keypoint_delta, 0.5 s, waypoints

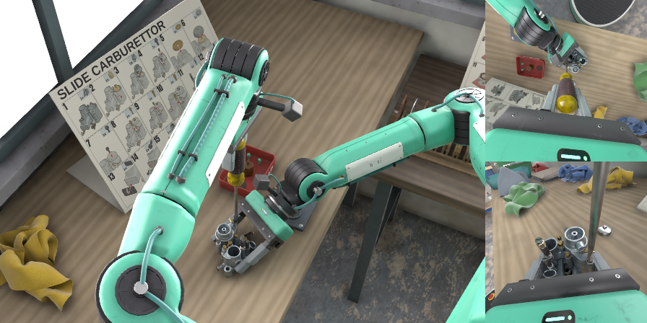R -33 1033 648, -73 47 -49, -56 0 83, 75. L -22 799 696, -5 100 2, -44 -1 -90, 31. Base. Camera 1053, -1 76 65, 100 1 0

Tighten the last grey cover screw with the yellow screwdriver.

R500500500494500508505500492 L497465498516500524485500471 B500500500
